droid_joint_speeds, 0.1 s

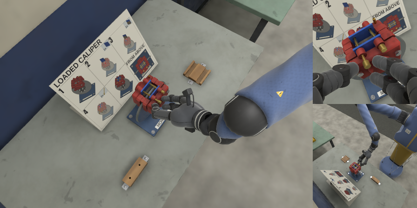R joints 115 39 -124 125 -54 -43 -74, 825 -169 225, 77 3 -64, -29 -88 -39, 19, tips 0 -22 176, 15 21 178, -15 19 178. Torso joints 663. Base. Camera 636 44 926, 27 -27 -92, -73 -68 -1

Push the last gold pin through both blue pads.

[0.01, 0.00, 0.00, 0.06, -0.04, -0.02, 0.06, 0.87, 0.000, 0.000, 0.000, 0.000, 0.000, 0.000, 0.000, 0.010, 0.001, 0.000, 0.000, 0.000, 0.00]
